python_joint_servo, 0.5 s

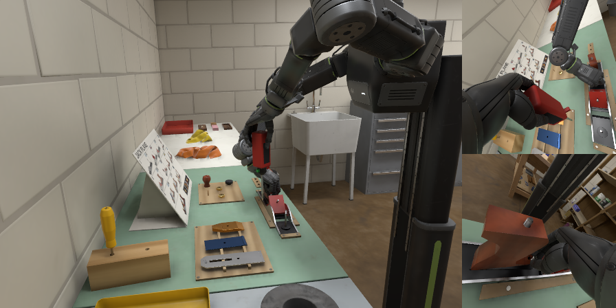R joints 67 17 -116 66 117 -71 -120, 390 -92 895, -2 -9 -100, -95 32 -1, 5, tips 13 31 104, 20 48 106, 5 48 105, -8 34 52, -18 33 48. L joints 112 47 -129 132 48 -40 68, 426 96 1138, -2 -2 -100, -79 61 0, 35, tips 6 -15 104, 18 -62 105, 4 -63 106, -10 -62 103, -24 -58 92. Torso joints 922. Base. Camera 427 993 1357, 10 -96 -27, -100 -9 -3
right.servo_j([1.174, 0.293, -2.028, 1.160, 2.034, -1.236, -2.087])
right.gripper.move(0.005)
right.move_thumb(0.013, 0.031, 0.104)
right.move_index(0.020, 0.048, 0.106)
right.move_middle(0.005, 0.048, 0.105)
right.move_ring(-0.008, 0.034, 0.052)
right.move_little(-0.018, 0.033, 0.048)
left.servo_j([1.953, 0.820, -2.259, 2.304, 0.838, -0.699, 1.195])
left.gripper.move(0.035)
left.move_thumb(0.006, -0.015, 0.104)
left.move_index(0.018, -0.062, 0.105)
left.move_middle(0.004, -0.063, 0.106)
left.move_ring(-0.010, -0.062, 0.103)
left.move_little(-0.024, -0.058, 0.092)
torso.move(0.922)
base.move(0.000, 0.000, 0.000)

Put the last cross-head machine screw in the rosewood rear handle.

right.servo_j([1.143, 0.275, -2.019, 1.100, 2.036, -1.244, -2.127])
right.gripper.move(0.000)
right.move_thumb(0.013, 0.033, 0.103)
right.move_index(0.020, 0.047, 0.105)
right.move_middle(0.005, 0.047, 0.104)
left.servo_j([1.956, 0.820, -2.259, 2.305, 0.841, -0.700, 1.194])
left.gripper.move(0.020)
left.move_thumb(0.014, -0.058, 0.084)
left.move_index(0.017, -0.037, 0.096)
left.move_middle(0.004, -0.048, 0.100)
left.move_ring(-0.010, -0.056, 0.102)
left.move_little(-0.023, -0.058, 0.091)
